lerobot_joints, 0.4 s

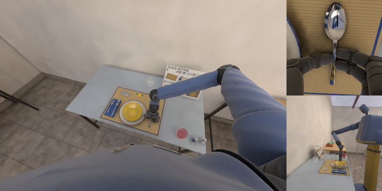R joints 71 25 -117 116 -65 -30 -79, 473 -52 8, 0 1 -100, -23 -97 -1, 4, tips 0 -15 159, 15 11 159, -15 12 160. Torso joints 868. Base. Head 4 55. Camera 129 1 912, 56 5 -82, 7 -100 0
{"j1.pos": 71.3, "j2.pos": 24.9, "j3.pos": -116.6, "j4.pos": 115.7, "j5.pos": -64.8, "j6.pos": -29.9, "j7.pos": -78.9, "grip.pos": 3, "thumb_x.pos": 0.0, "thumb_y.pos": -14.7, "thumb_z.pos": 158.5, "index_x.pos": 15.2, "index_y.pos": 11.1, "index_z.pos": 159.0, "middle_x.pos": -15.2, "middle_y.pos": 12.2, "middle_z.pos": 160.4, "t1.pos": 867.6, "forward.pos": 0.0, "left.pos": 0.0, "turn_left.pos": 0.0, "pan.pos": 4.3, "tilt.pos": 55.3}

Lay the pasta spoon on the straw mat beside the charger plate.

{"j1.pos": 71.5, "j2.pos": 24.5, "j3.pos": -116.8, "j4.pos": 115.7, "j5.pos": -65.3, "j6.pos": -29.8, "j7.pos": -78.8, "grip.pos": 6, "thumb_x.pos": 0.0, "thumb_y.pos": -18.5, "thumb_z.pos": 159.0, "index_x.pos": 15.2, "index_y.pos": 14.5, "index_z.pos": 159.6, "middle_x.pos": -15.2, "middle_y.pos": 15.2, "middle_z.pos": 160.4, "t1.pos": 867.6, "forward.pos": 0.0, "left.pos": -0.1, "turn_left.pos": 0.0, "pan.pos": 4.2, "tilt.pos": 55.3}
